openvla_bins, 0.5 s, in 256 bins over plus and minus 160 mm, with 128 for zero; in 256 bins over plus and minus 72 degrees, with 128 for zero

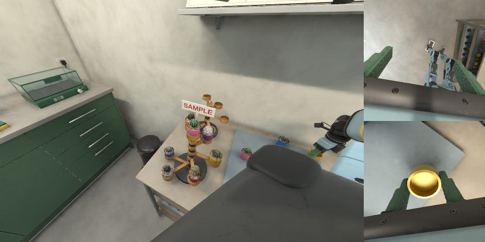R 696 175 633, 0 76 65, 95 -19 23, 52. L -472 180 50, 0 76 64, 68 -47 56, 110. Base. Head -32 40. Camera 591, 0 -77 -64

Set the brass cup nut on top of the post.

56 72 127 128 90 97 103 128 128 128 128 128 128 255 128 128 128 128 128
